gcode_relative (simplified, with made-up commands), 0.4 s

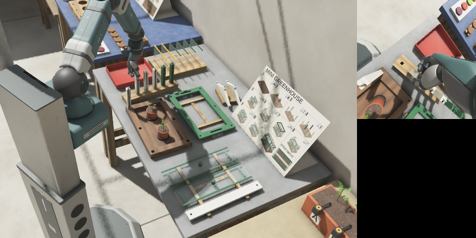R 533 155 130, -18 -57 -80, 25 76 -60, 7, tips 16 45 121, 23 65 95, 5 69 99. Base. Camera -506 -892 1233, 59 44 -68, 63 -77 5

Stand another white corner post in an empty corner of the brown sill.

G91 G1 X-0.1 Y0.1 Z6.8 A0.0 B0.0 C0.0 S0.0
